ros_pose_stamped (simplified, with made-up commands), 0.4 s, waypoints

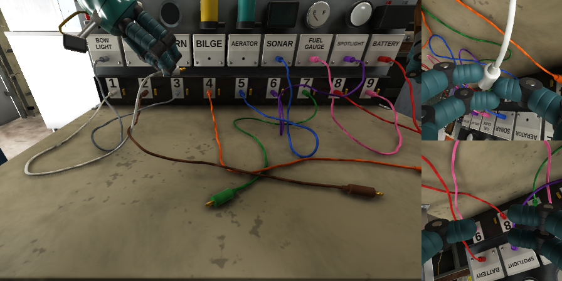R 501 -345 130, 68 0 -74, 28 93 25, 25, tips 0 -21 129, 12 21 131, -12 21 131. L 538 65 139, 22 -63 -74, 83 52 -20, 0, tips 0 9 130, 12 -15 132, -12 0 128. Base. Head 0 29. Camera 191 0 191, 88 0 -48, 0 -100 0
right_pose: {position: {x: 0.5010, y: -0.3450, z: 0.1303}, orientation: {x: 0.177, y: 0.915, z: 0.069, w: 0.356}}
right_gripper: {position: 0.0250}
right_thumb: {thumb_x: 0.0000, thumb_y: -0.0214, thumb_z: 0.1294}
right_index: {index_x: 0.0115, index_y: 0.0207, index_z: 0.1306}
right_middle: {middle_x: -0.0115, middle_y: 0.0207, middle_z: 0.1307}
left_pose: {position: {x: 0.5384, y: 0.0652, z: 0.1387}, orientation: {x: 0.425, y: 0.832, z: -0.248, w: 0.257}}
left_gripper: {position: 0.0000}
left_thumb: {thumb_x: 0.0000, thumb_y: 0.0095, thumb_z: 0.1302}
left_index: {index_x: 0.0115, index_y: -0.0145, index_z: 0.1320}
left_middle: {middle_x: -0.0115, middle_y: -0.0003, middle_z: 0.1276}
base: {forward: 0.0000, left: 0.0000, turn_left: 0.000}
head: {pan: -0.001, tilt: 0.499}

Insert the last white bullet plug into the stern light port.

right_pose: {position: {x: 0.5018, y: -0.3446, z: 0.1292}, orientation: {x: 0.180, y: 0.915, z: 0.072, w: 0.355}}
right_gripper: {position: 0.0249}
right_thumb: {thumb_x: 0.0000, thumb_y: -0.0228, thumb_z: 0.1300}
right_index: {index_x: 0.0115, index_y: 0.0213, index_z: 0.1306}
right_middle: {middle_x: -0.0115, middle_y: 0.0209, middle_z: 0.1308}
left_pose: {position: {x: 0.5684, y: 0.0952, z: 0.1587}, orientation: {x: 0.294, y: 0.889, z: -0.207, w: 0.282}}
left_thumb: {thumb_x: 0.0000, thumb_y: 0.0017, thumb_z: 0.1252}
left_index: {index_x: 0.0115, index_y: -0.0007, index_z: 0.1250}
left_middle: {middle_x: -0.0115, middle_y: 0.0002, middle_z: 0.1269}
base: {forward: 0.0000, left: 0.0003, turn_left: 0.000}
